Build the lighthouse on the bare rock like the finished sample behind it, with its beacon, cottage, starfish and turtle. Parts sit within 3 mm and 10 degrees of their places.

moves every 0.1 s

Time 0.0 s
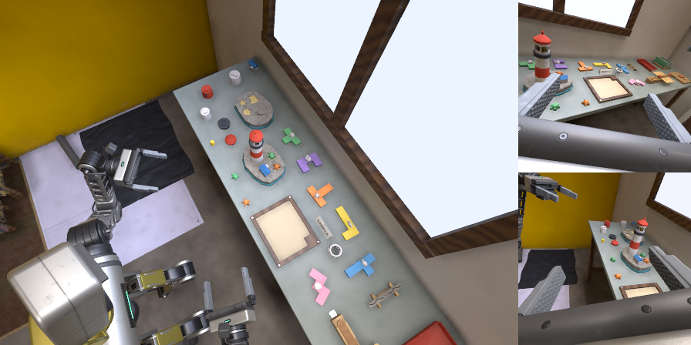C567 R474710264478520596588462528110e473761176 L419716342598516491492492401110e352774325

hold
R500498500 L500498500
R500493500e500493500 L500492500e500493500
R500485500e499485500 L500485500e500485499
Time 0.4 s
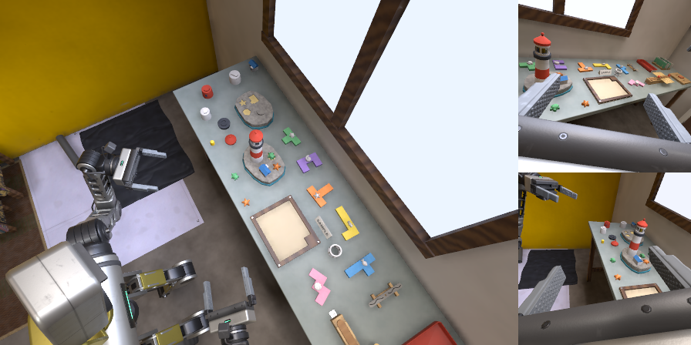C567 R474708264478520596588462528110e473760176 L419713342598516491492492401110e352773326

R500479500e500479500 L500479500e500479500
R500474500e503475501 L500474500e499476505
R500474500e503475501 L500474500e499475505
R500478500e501478500 L500478500e500478501
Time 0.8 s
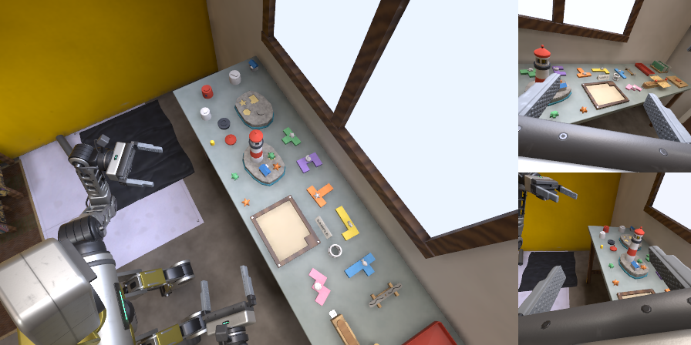C567 R474697264478520596588462528110e474750177 L419703342598516491492492401110e352763327

R500480500e499480500 L500480500e500480499
R500479500e500479500 L500479500e500479500
R500479500e500479500 L500479500e500479500
R500479500e500479500 L500479500e500480500
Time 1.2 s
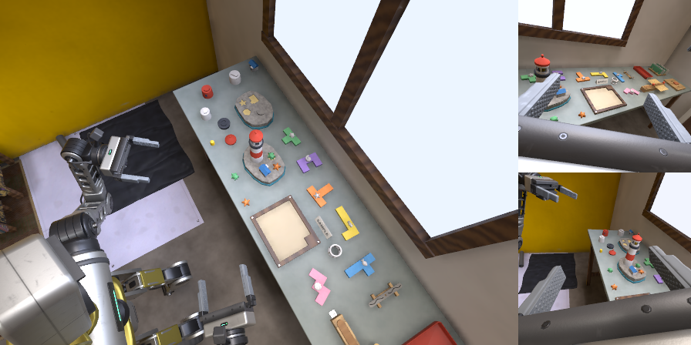C567 R474688264478520596588462528110e474741177 L419694342598516491492492401110e352754327

R500480500e499480500 L500480500e501480499
R500479500e499479500 L500479500e501479499
R500481500e498481499 L500481500e500480496
R500487500e495485498 L500487500e501485492
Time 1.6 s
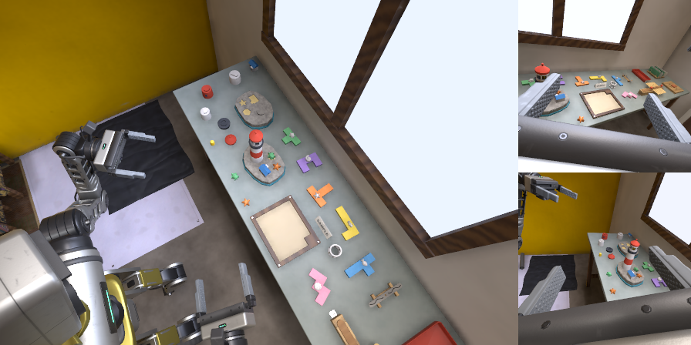C567 R474680264478520596588462528110e474732176 L419685342598516491492493401110e352745327

R500494500 L500494500
hold
L500500500
hold
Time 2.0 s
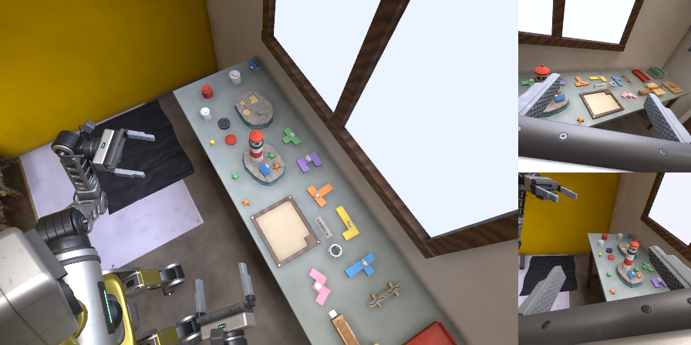C567 R474679264478520596588462528110e473730176 L419685342598516491492492401110e352744325

hold
R504505494496500502500 L508511509501498503460
R508511487491501504500 L517524519501495507460
R512516481487502505500 L524534525501493509460
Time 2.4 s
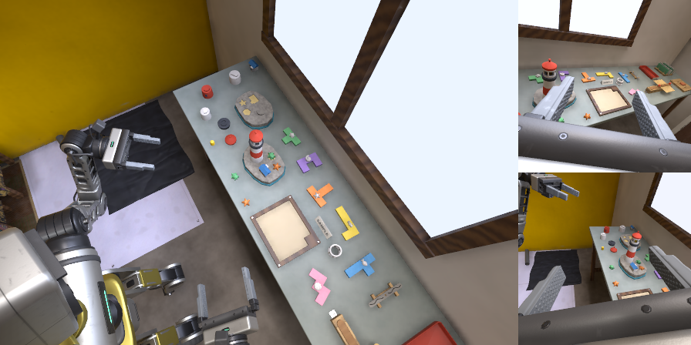C567 R476682260478527594590468530110e473729174 L424691347597522496497493400068e352744325

R514519477485502506500 L526539529501492510488
R515520476484502506500 L527541531501492511500
R515520476484503506500 L527542531500491512500
R515520476484503505500 L527542531500491512500
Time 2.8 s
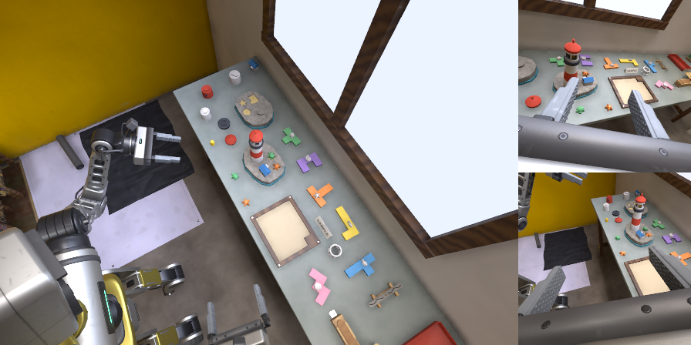C567 R482691250478546586593483532110e474724165 L436709360592537507510495401065e351744324

R515520475484504505500 L527541531500491512500
R515520475484504505500 L527541531500491511500
R514520476484505504500 L526541531499492511500
R512516480487504503500 L526541531499492511500e518496513
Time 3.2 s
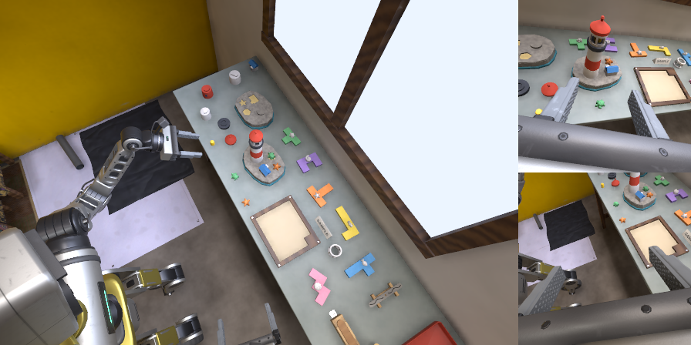C567 R488699239480563575596497529110e475719157 L447726373584552517522497402065e354742329

R508511486491503502500 L526540531498491511500e522496514
R504506493 L527540530498491511500e525496514
L526541530498492511500e528495514
R501500500499500500500 L526541530497492511500
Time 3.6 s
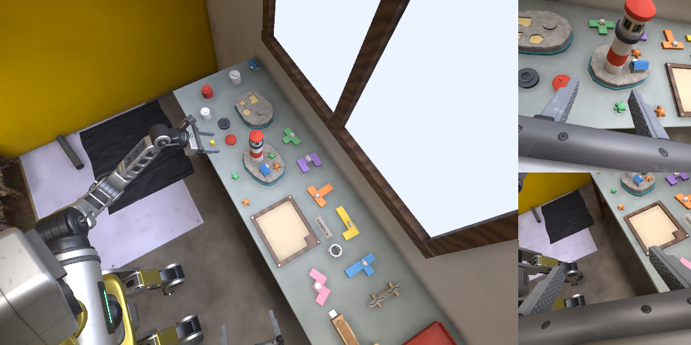C567 R490702237480567572596500527110e474717155 L459743385572565524533498406065e365740335

L526540530497492511500
L526540530497492511500
L525538529497492510500
L521532524496493509500
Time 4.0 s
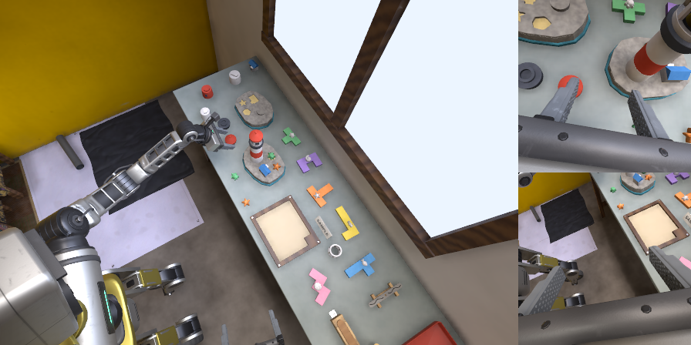C567 R490702237480567571596500527110e475717155 L470760397558577528543500410065e380737340

L516524518497494506500
L509513510499497503500
L503505504500499501500
L500500501
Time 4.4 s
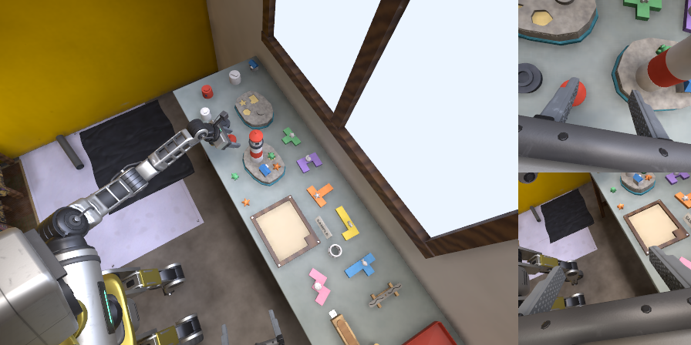C567 R490701237480567571596500527110e475717155 L473765401553580528547500412065e388734341

hold
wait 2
B500500502
B500500509
B500500520
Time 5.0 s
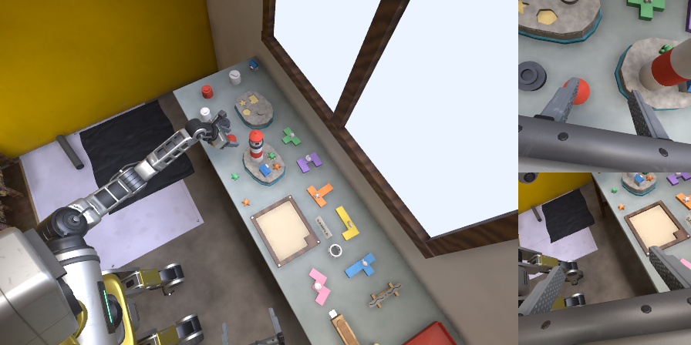C567 R490701238479567571596500529110e475717156 L470765402553580529548500412065e387734341

B500500531
R499500501 L499500501 B500500541
B500500550
B500500558
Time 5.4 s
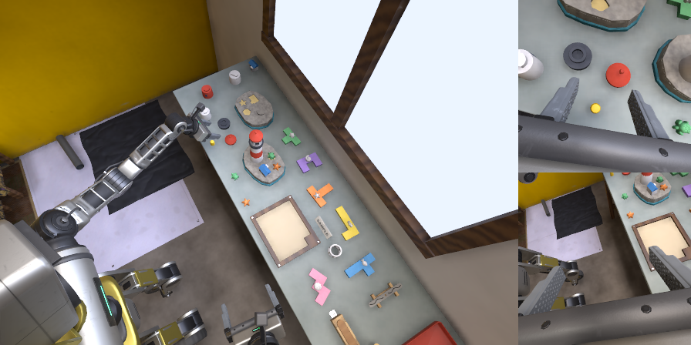C567 R488702252470567568591500541110e484717167 L447765412549580536559500419065e374734341

L499500500 B500500565
L499500500500499500500 B500500571
R500500501 B500500576
B500500579
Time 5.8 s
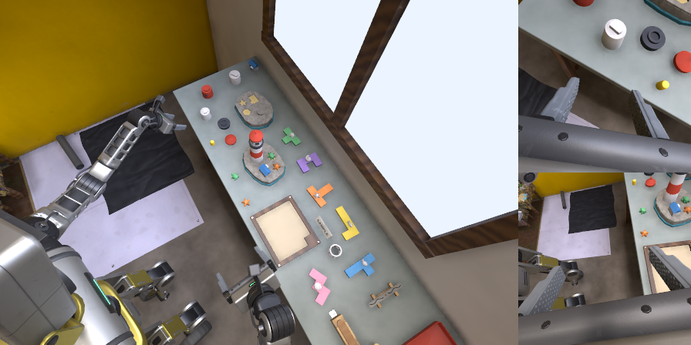C567 R482702274456567560580500559110e495717189 L407765422539580546576500435065e352734336

L499501500 B500500581
B500500581
B500500580
B500500577
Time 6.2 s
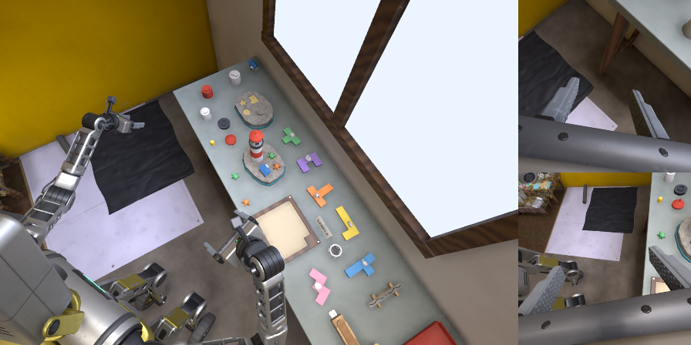C567 R469702297443567547564500577110e503717217 L361765422527580554589500455065e328734326

B500500574
B500500569
B500500562
L501500500 B500500554
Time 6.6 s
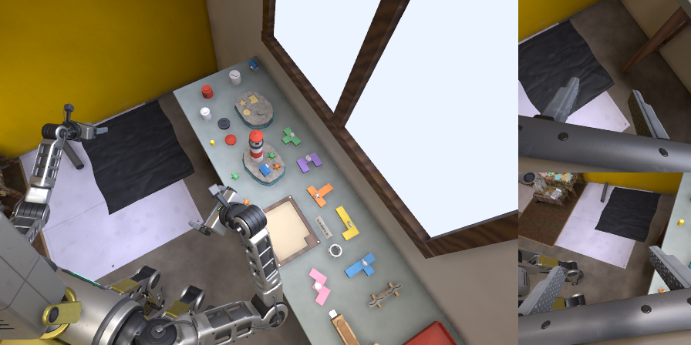C567 R455702312435567535548500588110e504717242 L325765414516580558596500473065e311734312

B500500545
R501500499 B500500536
L501499501 B500500526
B500500516
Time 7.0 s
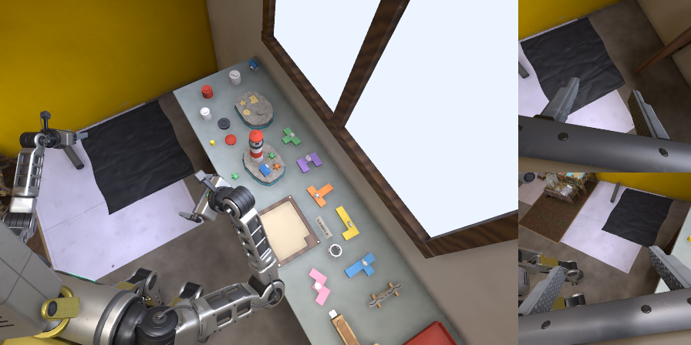C567 R447702319432567529539500592110e502717255 L308765407510580560598500483065e302734304

L502500501 B501500506
R501500500 L502500500500501500500 B508500500
R501500500 B520500499
B533500500
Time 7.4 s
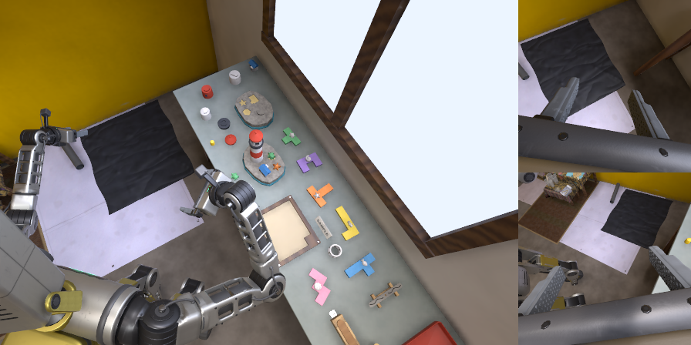C567 R448701323432567529538500592110e503717260 L309764412511579560598500482065e303734306

B545500500
B554500499
L500501501 B560500499
B564500500
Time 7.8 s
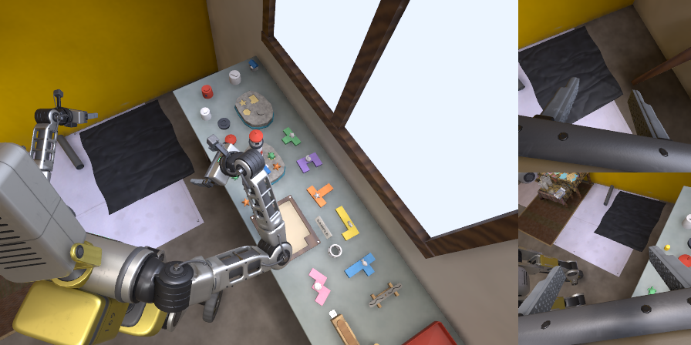C567 R455702346432567529539500592110e508717280 L315765435511580559598500482065e308734328

B566500500
B564500500
B560500500
B554500500
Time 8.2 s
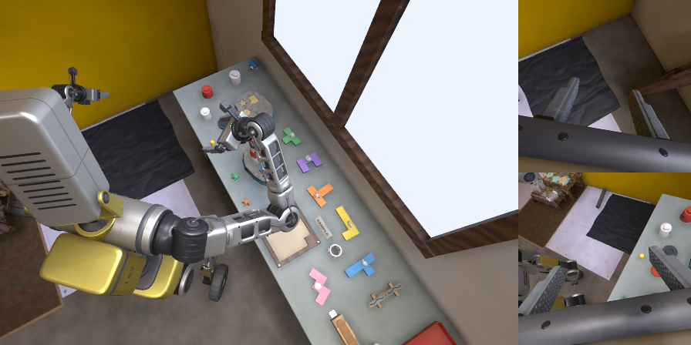C567 R461702373432567528538500592110e515717307 L322765461511580559598500482065e315734354

B545500500
B534500499
B522500499
hold
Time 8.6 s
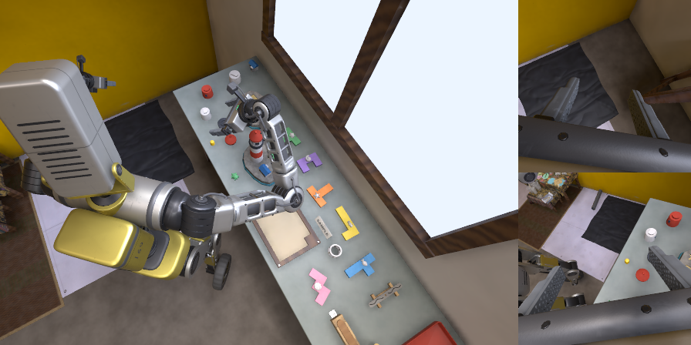C567 R465702386432567528539500592110e519717322 L326765474511580559598500482065e320734370

B502500501
hold
B502500500
B503500499
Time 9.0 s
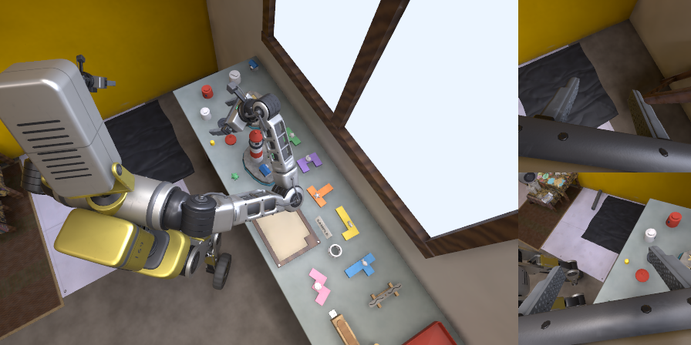C567 R465701386432567529539500592110e520717323 L325765474511580559598500482065e320734370

B505500500
B506500500
B506500500
B507500500
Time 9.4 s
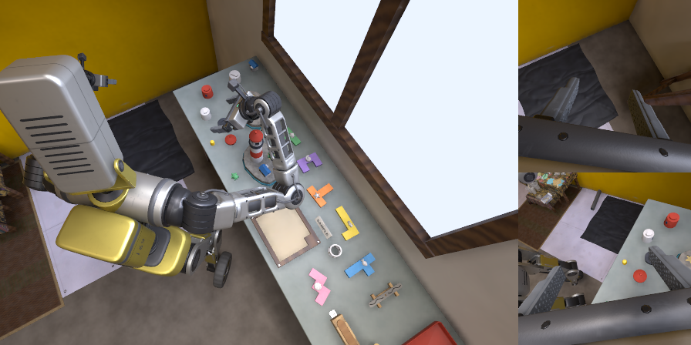C567 R466702388432567529539500592110e520717325 L326765476511580559598500482065e320734372

B508500500
B508500500
B508500500
B509500500
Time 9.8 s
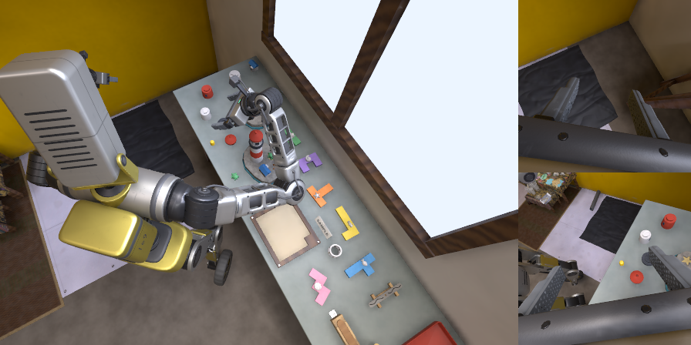C567 R466701391432567529539500592110e521717328 L327765480511580560598500482065e321734375

B510500500
B510500500
B511500500
B511500500
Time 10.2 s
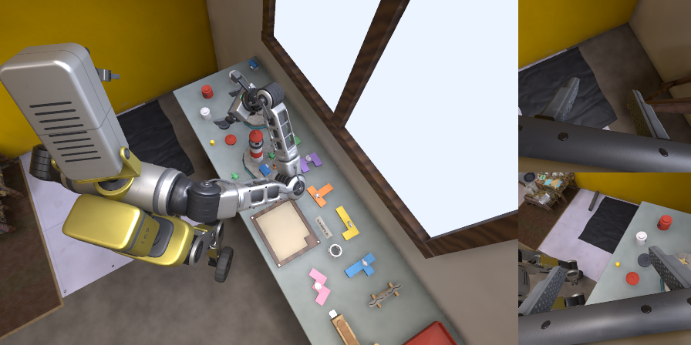C567 R468701395432567529539500592110e522717332 L328765484511580560598500482065e322734380

B511500500
B511500500
B511500500
B511500500
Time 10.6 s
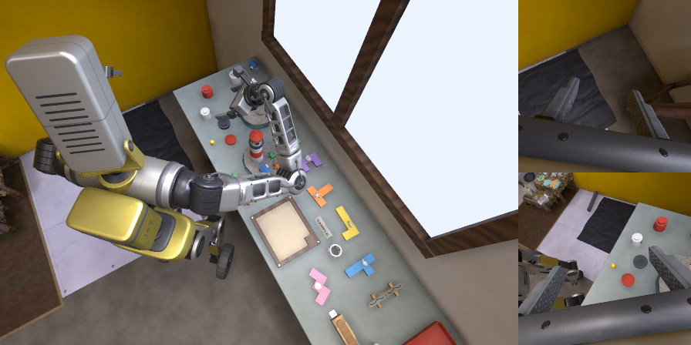C567 R469702400432567529539500592110e523717337 L329765489511580559598500482065e323734384

B510500500
B510500500
B510500500
B510500500
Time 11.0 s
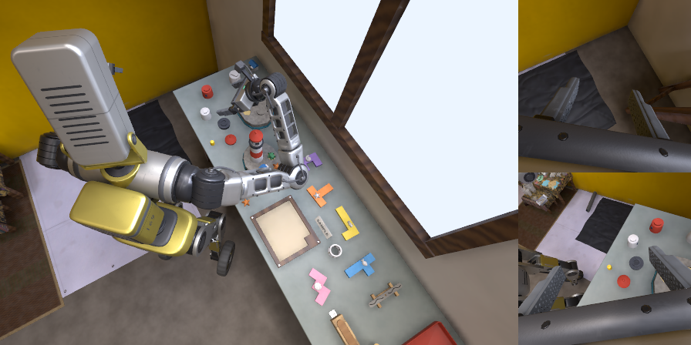C567 R470701404432567529539500592110e525717341 L331765493511580559598500482065e325734388

B509500500
B509500500
B508500500
B507500500
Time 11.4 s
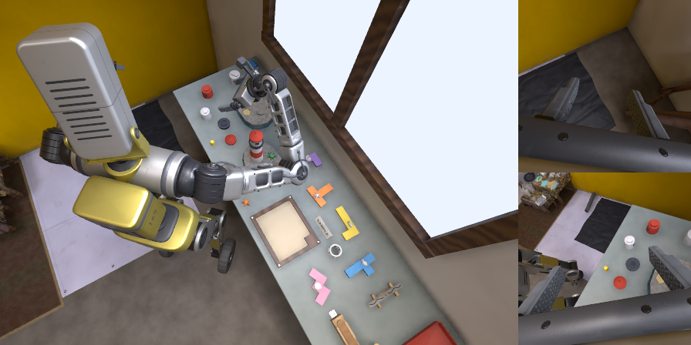C567 R471702408432567529539500592110e526717345 L331765496511580559598500482065e326734392

B507500500
B506500500
B505500500
B504500500
